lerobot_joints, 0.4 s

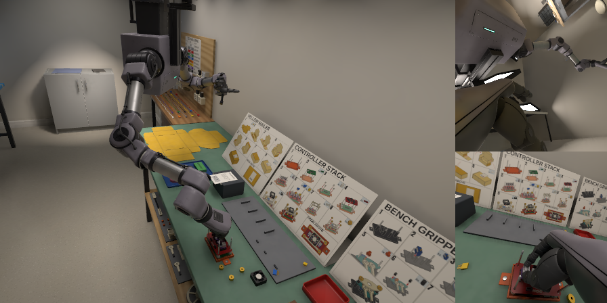R joints 7 52 68 87 -64 -37, 439 -557 59, -11 29 -95, 96 27 -3, 0, tips 15 35 124, 21 56 127, 5 45 63, -12 43 56, -28 40 51. L joints -11 53 138 158 -36 -166, 359 107 416, 74 -64 18, 66 65 -39, 96, tips 15 12 123, 26 -105 124, 5 -106 125, -16 -106 122, -40 -102 103. Torso joints 538. Base. Camera 535 -1269 727, -10 89 -44, 99 15 7
{"right_j1.pos": 7.5, "right_j2.pos": 51.7, "right_j3.pos": 67.7, "right_j4.pos": 86.9, "right_j5.pos": -64.0, "right_j6.pos": -37.3, "right_grip.pos": 0, "right_thumb_x.pos": 15.5, "right_thumb_y.pos": 35.1, "right_thumb_z.pos": 124.4, "right_index_x.pos": 21.2, "right_index_y.pos": 56.4, "right_index_z.pos": 126.6, "right_middle_x.pos": 5.0, "right_middle_y.pos": 44.6, "right_middle_z.pos": 62.9, "right_ring_x.pos": -11.8, "right_ring_y.pos": 42.8, "right_ring_z.pos": 55.6, "right_little_x.pos": -27.7, "right_little_y.pos": 40.0, "right_little_z.pos": 50.9, "left_j1.pos": -11.1, "left_j2.pos": 52.7, "left_j3.pos": 138.4, "left_j4.pos": 158.2, "left_j5.pos": -36.3, "left_j6.pos": -166.3, "left_grip.pos": 100, "left_thumb_x.pos": 15.1, "left_thumb_y.pos": 12.0, "left_thumb_z.pos": 123.1, "left_index_x.pos": 25.9, "left_index_y.pos": -105.5, "left_index_z.pos": 124.4, "left_middle_x.pos": 5.0, "left_middle_y.pos": -106.2, "left_middle_z.pos": 125.3, "left_ring_x.pos": -16.1, "left_ring_y.pos": -106.3, "left_ring_z.pos": 121.7, "left_little_x.pos": -39.7, "left_little_y.pos": -102.1, "left_little_z.pos": 103.2, "t1.pos": 537.9, "forward.pos": 0.0, "left.pos": 0.0, "turn_left.pos": 0.0}

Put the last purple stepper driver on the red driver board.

{"right_j1.pos": 8.7, "right_j2.pos": 50.0, "right_j3.pos": 68.0, "right_j4.pos": 81.8, "right_j5.pos": -65.7, "right_j6.pos": -34.8, "right_grip.pos": 0, "right_thumb_x.pos": 18.4, "right_thumb_y.pos": 51.8, "right_thumb_z.pos": 118.5, "right_index_x.pos": 19.2, "right_index_y.pos": 38.0, "right_index_z.pos": 118.4, "right_middle_x.pos": 5.0, "right_middle_y.pos": 44.4, "right_middle_z.pos": 63.0, "right_ring_x.pos": -11.6, "right_ring_y.pos": 42.2, "right_ring_z.pos": 56.2, "right_little_x.pos": -27.5, "right_little_y.pos": 40.1, "right_little_z.pos": 50.8, "left_j1.pos": -11.1, "left_j2.pos": 53.1, "left_j3.pos": 138.4, "left_j4.pos": 158.8, "left_j5.pos": -36.3, "left_j6.pos": -166.7, "left_grip.pos": 100, "left_thumb_x.pos": 15.0, "left_thumb_y.pos": 12.0, "left_thumb_z.pos": 123.1, "left_index_x.pos": 25.9, "left_index_y.pos": -105.4, "left_index_z.pos": 124.4, "left_middle_x.pos": 5.0, "left_middle_y.pos": -106.2, "left_middle_z.pos": 125.3, "left_ring_x.pos": -16.1, "left_ring_y.pos": -106.3, "left_ring_z.pos": 121.7, "left_little_x.pos": -39.7, "left_little_y.pos": -102.0, "left_little_z.pos": 103.2, "t1.pos": 537.8, "forward.pos": 0.0, "left.pos": 0.0, "turn_left.pos": 0.0}
